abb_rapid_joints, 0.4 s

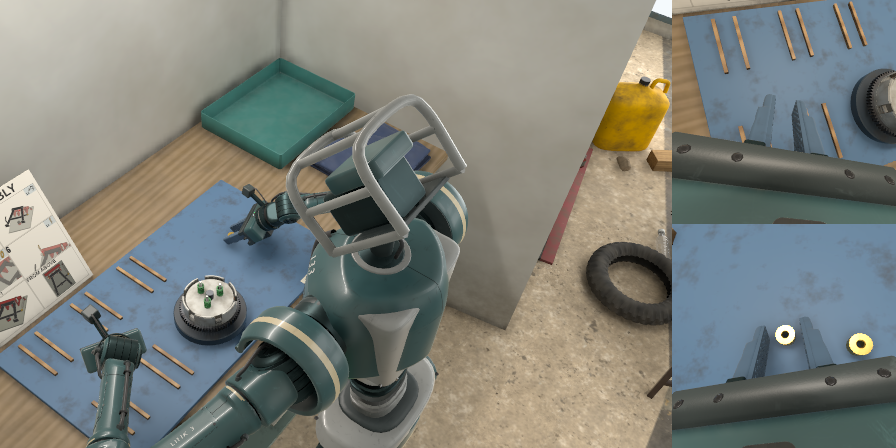R joints 32 48 -58 96 28 -38 -144, 545 -220 870, 67 23 -70, 33 -95 0, 36. L joints 52 77 -72 124 52 -41 -148, 457 263 997, 59 -30 -75, -44 -90 1, 21. Torso joints 492. Base. Camera -285 737 2233, 34 -61 -72, -82 -56 9
T_ROB_R: MoveAbsJ [32.1,48.2,-58.2,96.3,27.9,-38.5,-143.7], vmax, fine, tool0;
T_ROB_R: g_MoveTo 35.7;
T_ROB_L: MoveAbsJ [52.3,77.3,-72.3,124.2,52.1,-41.3,-147.9], vmax, fine, tool0;
T_ROB_L: g_MoveTo 20.6;
Set_torso [491.7];
Set_base [0.0,0.0,0.0];

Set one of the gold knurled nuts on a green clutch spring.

T_ROB_R: g_MoveTo 15.6;
